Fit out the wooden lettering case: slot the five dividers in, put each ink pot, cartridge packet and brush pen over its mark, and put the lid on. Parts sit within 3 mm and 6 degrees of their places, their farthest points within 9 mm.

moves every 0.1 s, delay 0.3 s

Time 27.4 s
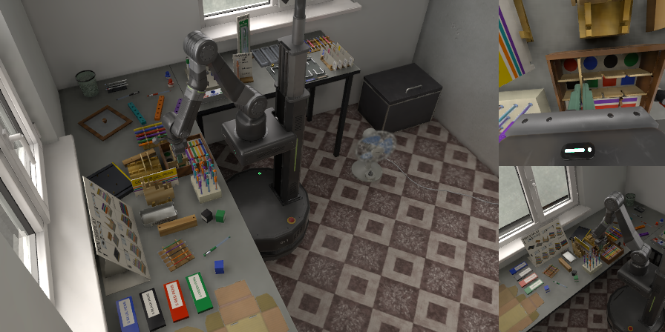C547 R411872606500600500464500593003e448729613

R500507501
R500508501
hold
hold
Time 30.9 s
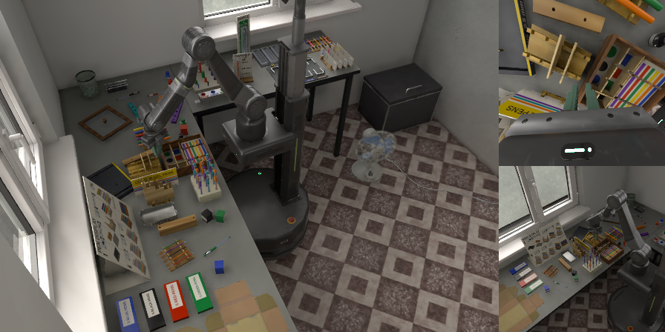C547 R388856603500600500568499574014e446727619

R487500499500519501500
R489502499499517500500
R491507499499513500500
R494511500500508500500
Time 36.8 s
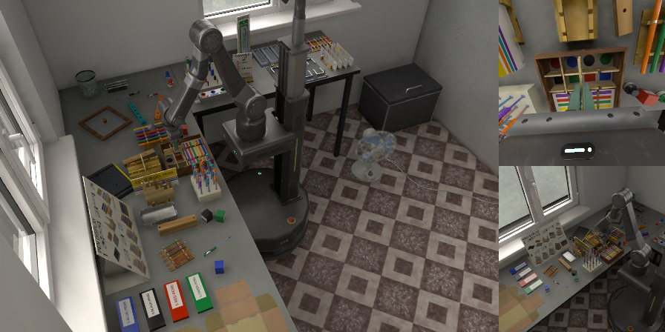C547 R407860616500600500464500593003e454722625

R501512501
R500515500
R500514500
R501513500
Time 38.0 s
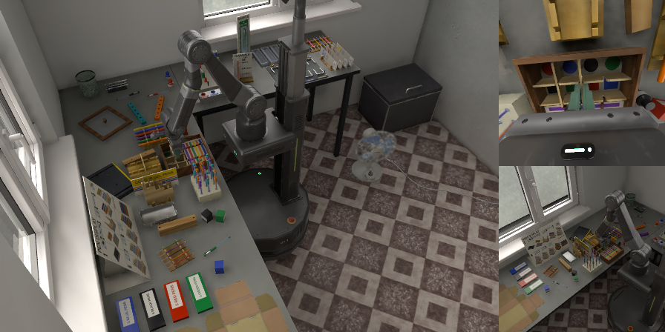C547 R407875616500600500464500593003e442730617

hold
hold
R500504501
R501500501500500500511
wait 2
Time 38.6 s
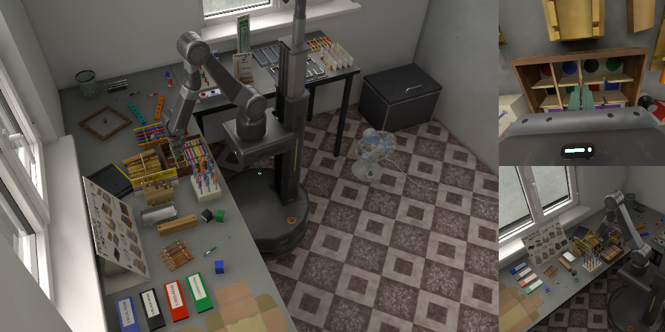C547 R407875616500600500464500593003e441730617

hold
hold
R500499500
hold
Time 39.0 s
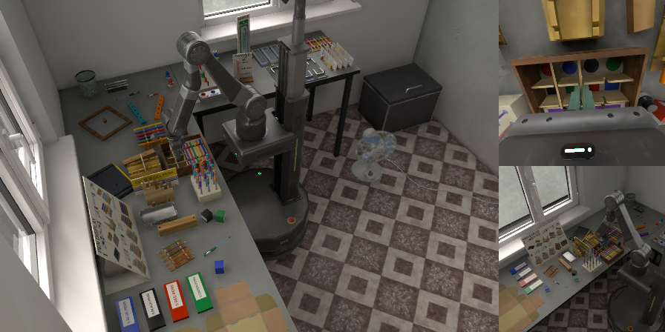C547 R407875616500600500464500593014e441730617

hold
hold
R501490500
R500480500500501500500
R496474499500506500500
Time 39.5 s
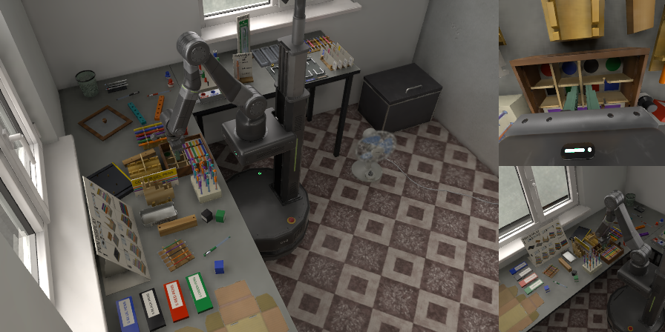C547 R407875616500600500464500593014e441730617

R491474496500512500500
R488479494500516500500
R487487493500518500500
R485491493500519500500
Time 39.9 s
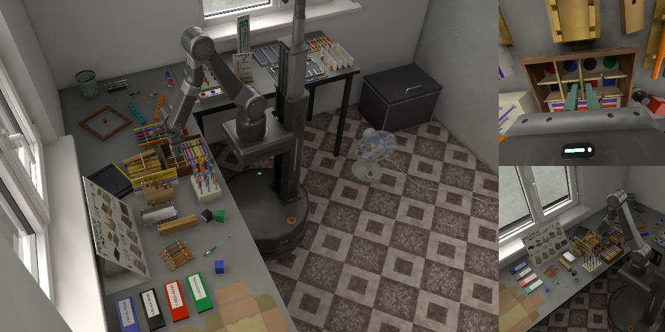C547 R406867616500600500469500595014e448725622

R485493493500519500500
R485493493500519500500
R486494493500519500500
R486494493500519500500
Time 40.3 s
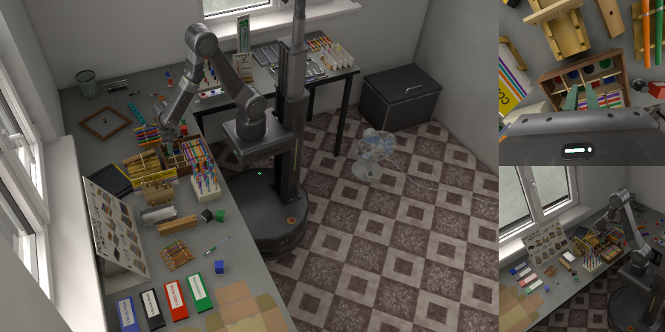C547 R399861612500600500496500600014e449725622

R485495493500518500500
R485495494500518500500
R486495494500519500500
R486495493499519501500
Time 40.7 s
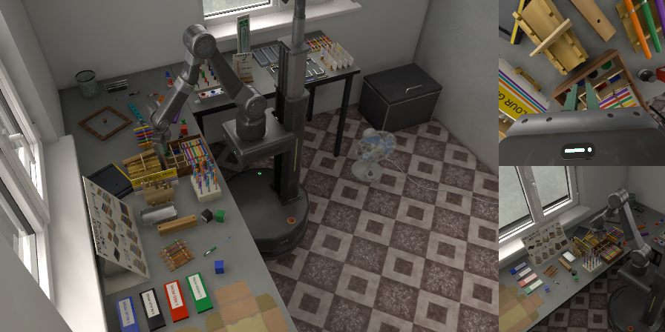C547 R393859609500600500524500597014e447726621

R485495493499519501500
R486496494500519500500
R486496493500519500500
R486497493500519500500
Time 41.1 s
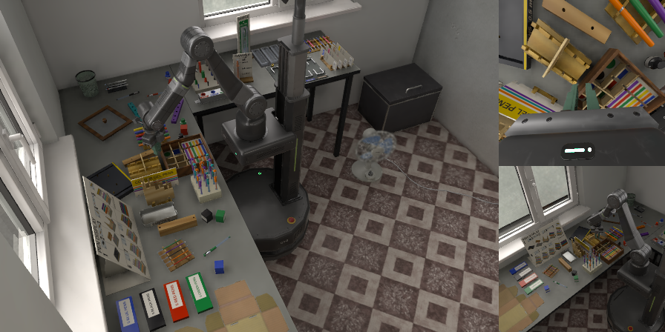C547 R386857606500600500550500587014e444728621

R485497493500519500500
R486498494500519500500
R486498493500518501500
R486500493500518501500
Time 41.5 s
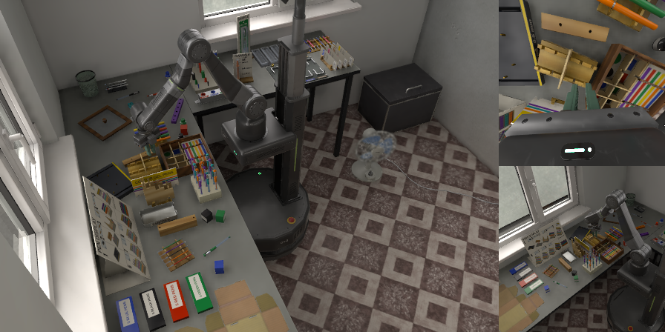C547 R380855603500600500573500569014e441730619

R487503494500517500500
R490508496500513500500
R494510497500508500500
R498509499500504500500
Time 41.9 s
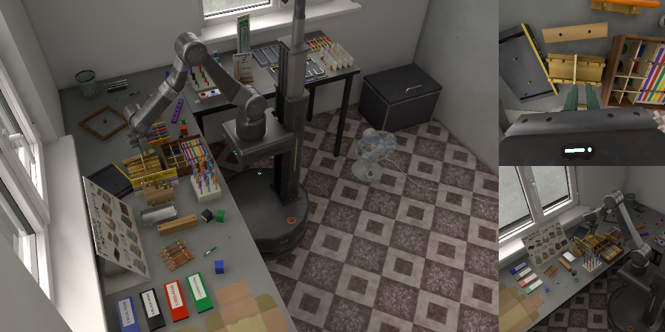C547 R373855600500600500589500546014e437733617

R500506500
hold
hold
hold
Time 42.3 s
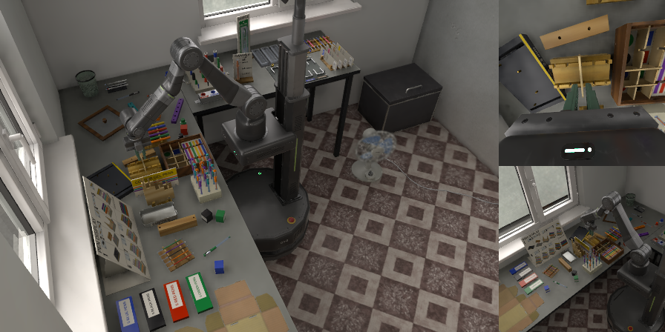C547 R371859599500600500593499536014e434735616

R500505500
R500510500
R501513500
R501512500
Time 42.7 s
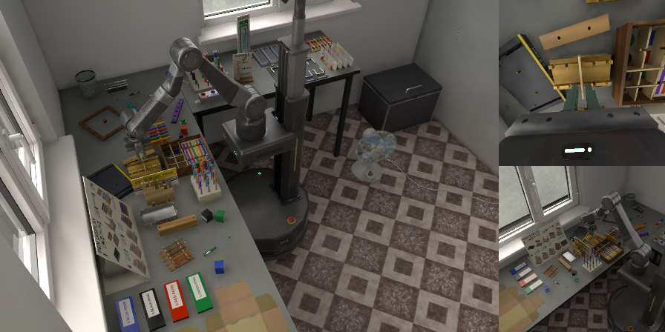C547 R371860599500600500593500536014e434736615

R501509501
R501506501
R501503500
R501501500
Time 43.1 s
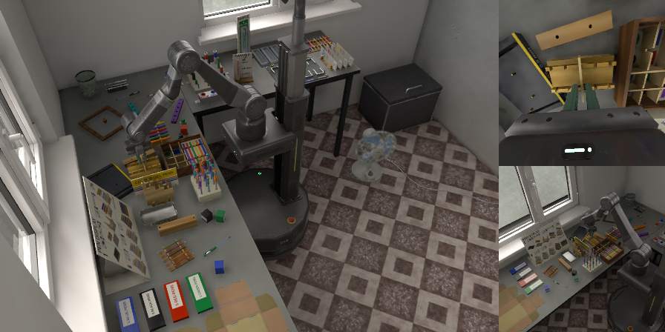C547 R371865599500600500593500537014e431739614

hold
R500499501500500500486
hold
hold
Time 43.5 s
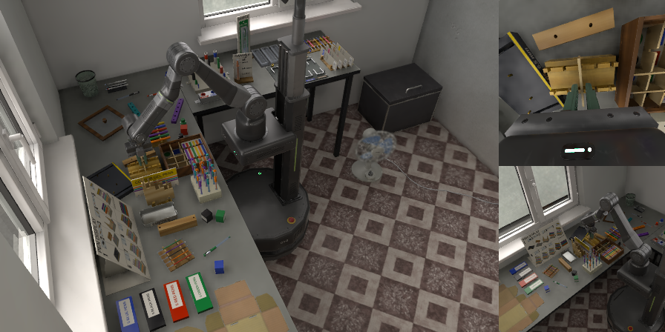C547 R371867599500600500593500537014e431739614

R501499500
hold
hold
hold
R501490500
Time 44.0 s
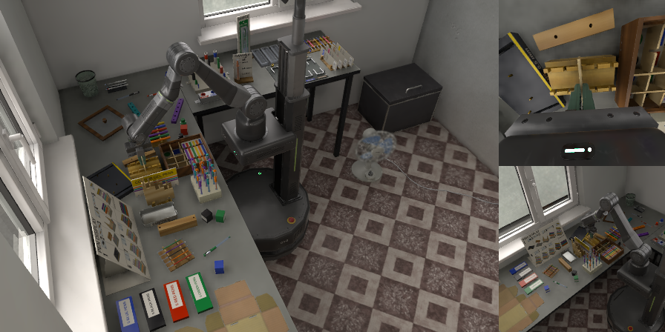C547 R371867599500600500593499537003e431739614

R502481501
R506477505499494501500
R510479509500487500500
R512484511500483500500
R513491511500482500500
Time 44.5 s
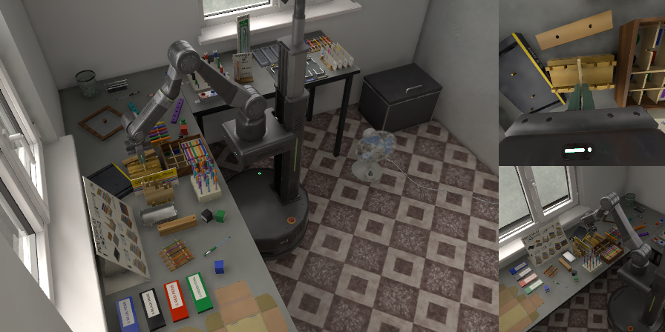C547 R371862599500600500593500537003e435735616

R514495512500481500500
R514496512500481500500
R514496512500481500500
R515497512501481500500
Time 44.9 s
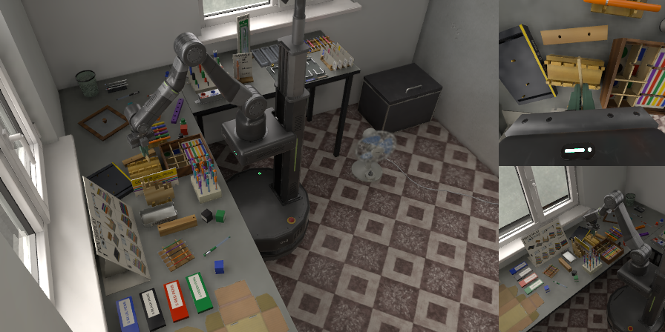C547 R376856604500600500580500559003e440730620

R514497512501481500500
R514497511500482500500
R514498512500482499500
R514498512500481500500
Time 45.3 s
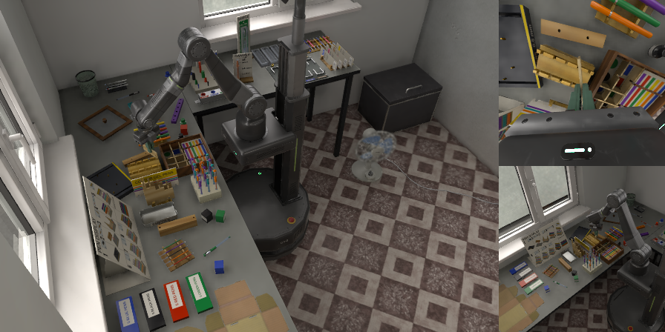C547 R382855609500600500560500580003e444727623

R514499512500481500500
R514499512500481500500
R514498511500481500500
R514499511500482500500
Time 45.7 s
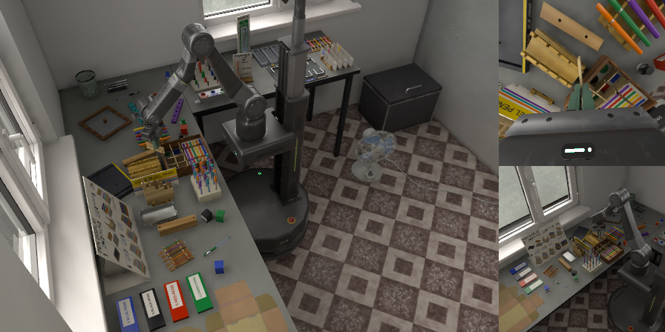C547 R388854614500600500536500593003e447725625

R514500512500482500500
R514500512500481500500
R514500512500481500500
R514501512500481500500
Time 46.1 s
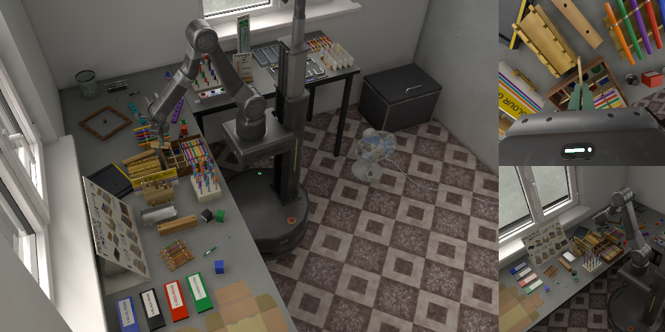C547 R394854618500600500509500600003e451722628

R514504511500482500500
R513506510500483500500
R510509508500487500500
R507512506501492500500
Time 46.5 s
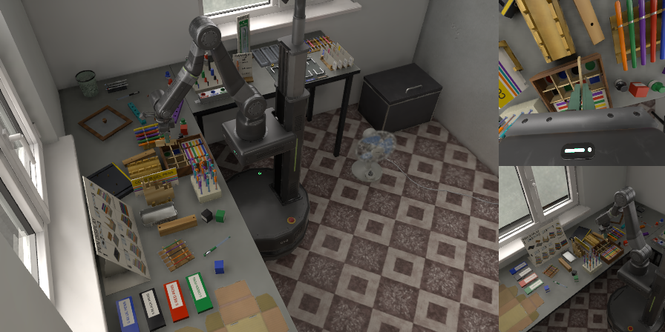C547 R399855624500600500480500598003e453721630

R503511503501496500500
R501507500
hold
hold
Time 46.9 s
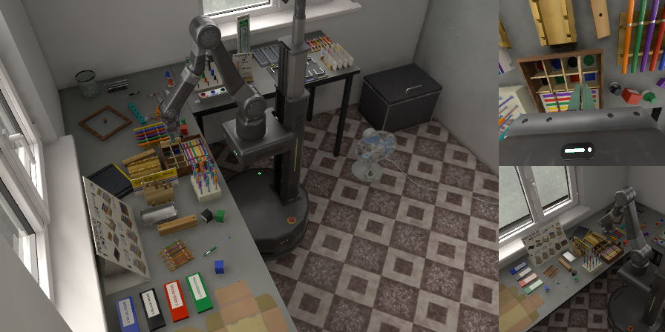C547 R403859627500600500464500593003e451722630

hold
R501506501
R501512500
R501515500
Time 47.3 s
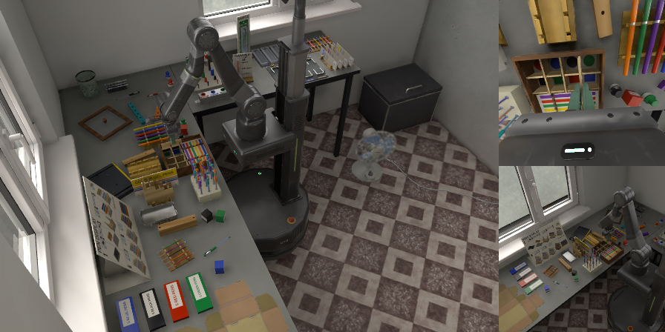C547 R403860626500600500463500593003e450722629

R501514500
R500513500
R500513500
R501515500
